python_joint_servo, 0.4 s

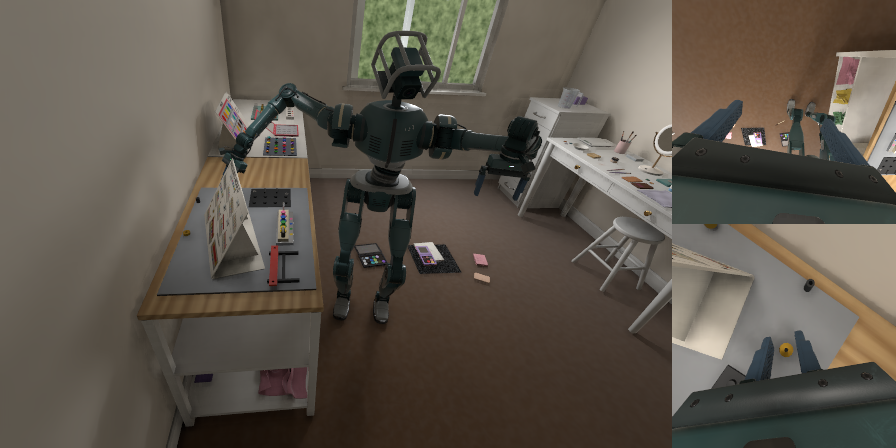R joints 70 129 -109 98 -95 26 3, 130 -725 113, 32 -38 -86, -50 -84 19, 31. L joints 109 52 -80 83 99 -115 34, 479 328 400, 0 0 -100, 0 -100 0, 110. Torso joints 412. Base. Camera 1451 -95 906, -81 -6 -59, -13 99 7
right.servo_j([1.229, 2.257, -1.899, 1.703, -1.659, 0.460, 0.045])
right.gripper.move(0.031)
left.servo_j([1.899, 0.910, -1.405, 1.448, 1.734, -2.014, 0.593])
left.gripper.move(0.110)
torso.move(0.412)
base.move(0.000, 0.000, 0.000)

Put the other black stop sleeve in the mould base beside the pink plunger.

right.servo_j([1.614, 2.091, -2.079, 1.238, -1.282, 0.472, -0.291])
left.servo_j([1.895, 0.912, -1.403, 1.452, 1.733, -2.012, 0.594])
torso.move(0.413)
